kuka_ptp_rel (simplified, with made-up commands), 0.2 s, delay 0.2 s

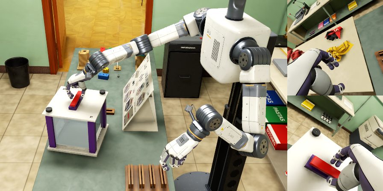R joints 63 14 -59 62 21 -81 66, 738 -134 260, 3 0 -100, 90 -44 3, 31, tips 15 24 124, 24 70 126, 6 70 125, -10 41 64, -22 40 58. L joints 5 29 24 120 34 -96 0, 465 425 281, 0 0 -100, -100 -9 0, 44, tips 15 -17 124, 23 -76 125, 6 -76 125, -10 -40 66, -21 -39 59. Torso joints 861. Base. Camera 868 1205 1134, -28 -79 -54, -95 30 5

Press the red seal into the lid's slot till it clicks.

R: PTP_REL {A1 0.06, A2 0.04, A3 0.06, A4 0.15, A5 0.03, A6 -0.16, A7 -0.03}
R: SET_ring({ring_x 0.1, ring_y -1.2, ring_z 1.3})
